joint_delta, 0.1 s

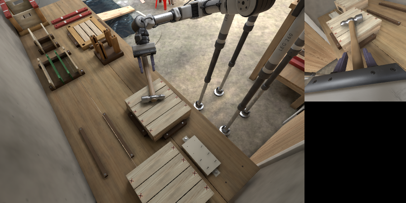R joints 103 60 -87 106 -68 75 -66, 644 -176 78, 37 75 -55, 90 -44 0, 47. Torso joints 651. Base. Camera 932 329 686, -27 -47 -84, -81 59 -7

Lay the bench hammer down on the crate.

R517505497502495503501500 B500500500
